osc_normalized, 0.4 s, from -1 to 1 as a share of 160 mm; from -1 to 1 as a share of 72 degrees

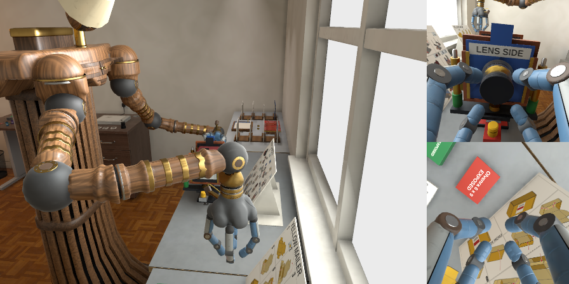R 657 -460 240, 0 0 -100, 100 -1 0, 36, tips 0 -28 179, 28 0 179, 0 28 179, -28 0 179. L 470 429 196, 2 -100 0, -64 -2 77, 68, tips 0 43 178, 43 0 179, 0 -44 179, -43 0 179. Base. Camera 724 -1199 835, -14 93 -34, 99 14 -2

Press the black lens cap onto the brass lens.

[0.001, 0.002, 0.001, 0.000, 0.000, 0.000, 0.63, 0.000, 0.000, 0.000, 0.000, 0.000, 0.000, 0.000, 0.000, 0.000, 0.000, 0.000, 0.000, -0.005, 0.285, 0.081, 0.000, 0.000, 0.000, 0.19, 0.000, 0.041, 0.000, 0.036, 0.000, 0.001, 0.000, -0.039, -0.002, -0.039, 0.000, -0.001, 0.000, 0.000, 0.000]
